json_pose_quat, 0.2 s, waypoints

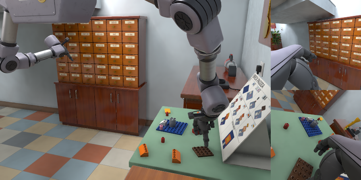R 200 -534 60, 7 -11 -99, 86 51 0, 74, tips 15 2 124, 25 91 125, 5 91 125, -11 40 66, -27 37 60. L 511 436 294, 66 -9 -75, -46 -83 -30, 96, tips 15 12 123, 26 -105 124, 5 -106 125, -16 -106 122, -40 -102 103. Base. Camera -622 -661 496, 85 44 -29, 46 -89 -1
{"right": {"position": [0.200, -0.534, 0.060], "rotation": [0.055, 0.494, 0.867, -0.030], "gripper": 0.074, "thumb": [0.015, 0.002, 0.124], "index": [0.025, 0.091, 0.125], "middle": [0.005, 0.091, 0.125], "ring": [-0.011, 0.040, 0.066], "little": [-0.027, 0.037, 0.060]}, "left": {"position": [0.511, 0.436, 0.294], "rotation": [0.059, -0.890, 0.284, -0.350], "gripper": 0.096, "thumb": [0.015, 0.012, 0.123], "index": [0.026, -0.105, 0.124], "middle": [0.005, -0.106, 0.125], "ring": [-0.016, -0.106, 0.122], "little": [-0.040, -0.102, 0.103]}, "base": [0.000, 0.000, 0.000]}

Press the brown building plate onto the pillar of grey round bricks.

{"right": {"position": [0.186, -0.550, 0.058], "rotation": [0.061, 0.506, 0.860, -0.033], "thumb": [0.015, 0.003, 0.124]}}
